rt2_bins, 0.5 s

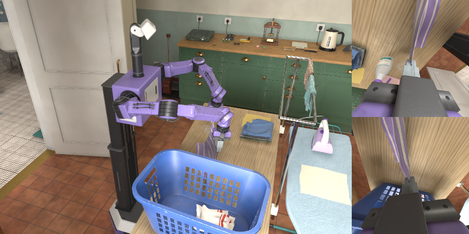R 572 -123 1007, -7 -12 -99, 94 32 -10, 2. L 475 165 1007, -13 5 -99, -94 -32 10, 2. Base. Camera 761 -1435 2032, -27 80 -53, 95 31 -1

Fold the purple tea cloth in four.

0 145 134 93 135 108 127 255 146 134 94 135 108 128 255 128 128 128
